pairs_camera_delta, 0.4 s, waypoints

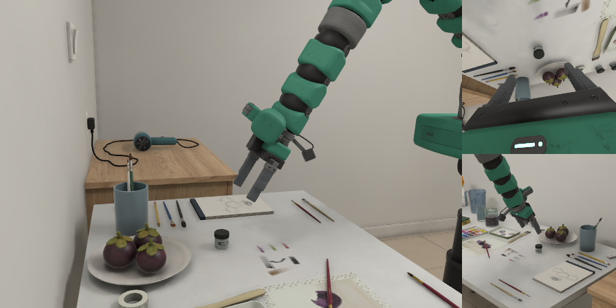R 33 74 816, -51 86 6, 25 21 -95, 98. Camera 385, 3 -98 -22

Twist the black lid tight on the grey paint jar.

position x=+3 y=-2 z=+1 rotation rx=+0.6 ry=-3.6 rz=-0.4 grip=+3
